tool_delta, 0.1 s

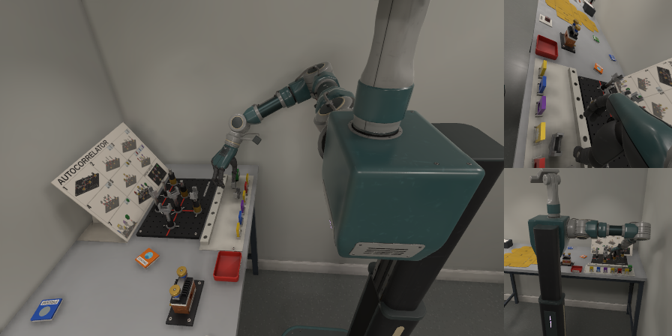R -125 601 788, -1 100 1, -66 0 -75, 52, tips 15 13 124, 24 80 126, 6 80 126, -10 40 66, -21 39 60. Base. Camera 698, -3 57 82, 100 5 0

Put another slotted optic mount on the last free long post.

R513480524500500469499t500500500i500500500m500500500r500500500l501500500 B500500500
